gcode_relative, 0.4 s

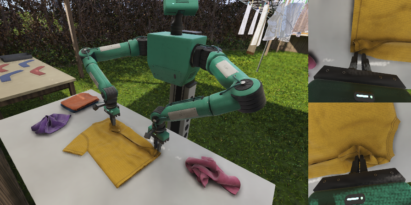R 498 -131 844, 0 0 -100, -12 -99 0, 4. L 464 201 827, 0 0 -100, -12 -99 0, 13. Base. Camera 973 573 1461, -68 -54 -49, -64 77 3

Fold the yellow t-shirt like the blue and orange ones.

T1 G91 G1 X9.2 Y-1.6 Z6.0 A0.3 B6.5 C0.1 S0.0
T2 G91 G1 X8.7 Y2.1 Z-1.3
